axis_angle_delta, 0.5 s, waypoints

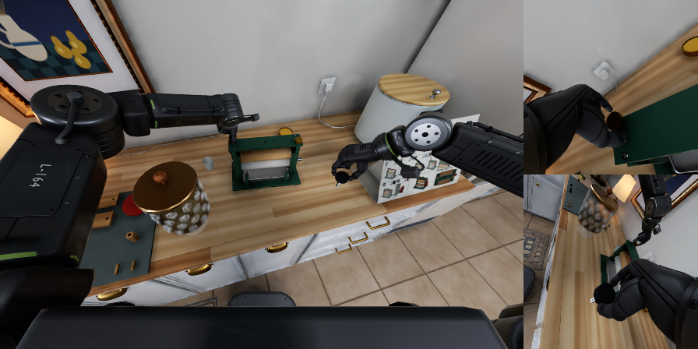R 434 -232 266, 0 0 -100, 40 92 0, 18, tips 13 18 104, 13 59 106, 6 38 53, -9 36 47, -19 35 43. L 658 113 216, 1 1 -100, -93 -38 -2, 27, tips 12 -12 104, 13 -67 105, 5 -36 62, -8 -34 55, -18 -33 50. Base. Head 0 52. Camera 130 -2 660, 61 0 -79, 0 -100 0

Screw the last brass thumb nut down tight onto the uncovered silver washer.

right position: 0.0 0.1 0.0; gripper: 0.3; thumb: 0.1 1.4 -0.3; index: 0.2 -1.4 -0.4; middle: 0.0 0.0 0.1; ring: 0.0 -0.1 0.0; little: 0.0 0.0 0.0
left position: -0.3 -0.1 0.0; gripper: 1.8; thumb: 0.0 -0.7 0.0; index: 0.0 0.7 0.0; middle: 0.0 0.0 -0.1; ring: 0.0 -0.1 0.0; little: 0.0 0.0 0.0
base: 0.0 0.0 0.0
